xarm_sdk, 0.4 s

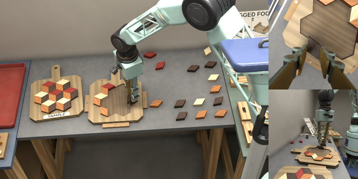R 545 582 887, 0 -2 -100, 91 42 0, 33. Base. Camera -634 521 2285, 65 3 -76, -3 -100 -6
arm.set_servo_cartesian([545.3, 582.3, 887.0, -179.8, 1.0, 115.1])
arm.set_gripper_position(160)
base.move(0.0, 0.0, 0.0)

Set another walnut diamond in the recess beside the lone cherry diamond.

arm.set_servo_cartesian([512.0, 661.5, 877.1, -179.9, 0.0, 119.2])
arm.set_gripper_position(118)
base.move(0.0, 0.1, 0.0)
